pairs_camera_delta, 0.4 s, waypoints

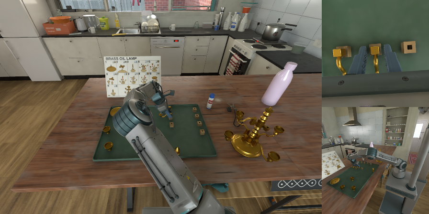R 56 44 884, 48 65 59, 5 65 -76, 30. Base. Camera 1542, 0 -76 -65

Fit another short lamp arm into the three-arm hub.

position x=+0 y=+0 z=+0 rotation rx=+0.1 ry=+0.1 rz=+0.1 grip=-30 | base forward=+0 left=+0 turn_left=+0.0
